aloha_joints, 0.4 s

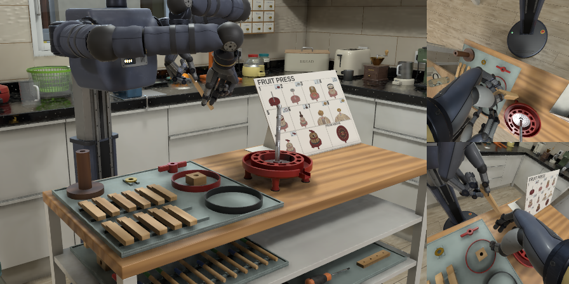R joints 91 25 -88 62 128 -99 -59, 522 -115 248, -34 -18 -92, -32 95 -7, 29, tips 15 25 124, 24 69 125, 7 69 125, -10 41 64, -21 39 58. L joints 105 5 -86 96 103 -90 -46, 418 -56 296, 47 37 -80, 57 56 60, 3, tips 15 -39 125, 22 -57 123, 4 -57 121, -10 -40 66, -21 -39 59. Torso joints 807. Base. Camera 1328 -1183 499, -57 78 -27, 81 59 0
[1.831, 0.082, -1.510, 1.676, 1.804, -1.577, -0.796, 0.03, 0.015, -0.039, 0.125, 0.022, -0.057, 0.123, 0.004, -0.057, 0.121, -0.010, -0.040, 0.066, -0.021, -0.039, 0.059, 1.588, 0.431, -1.528, 1.088, 2.235, -1.722, -1.023, 0.30, 0.015, 0.025, 0.124, 0.024, 0.069, 0.125, 0.007, 0.069, 0.125, -0.010, 0.041, 0.064, -0.021, 0.039, 0.058, 0.807, 0.000, 0.000, 0.000]

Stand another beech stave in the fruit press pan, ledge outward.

[1.795, 0.265, -1.485, 1.586, 1.773, -1.477, -0.583, 0.00, 0.015, -0.052, 0.120, 0.021, -0.052, 0.121, 0.004, -0.053, 0.119, -0.010, -0.040, 0.065, -0.020, -0.039, 0.059, 1.555, 0.611, -1.533, 1.071, 2.114, -1.523, -1.167, 0.31, 0.016, 0.025, 0.124, 0.024, 0.069, 0.125, 0.007, 0.069, 0.125, -0.010, 0.041, 0.066, -0.021, 0.039, 0.060, 0.808, 0.000, 0.000, 0.000]
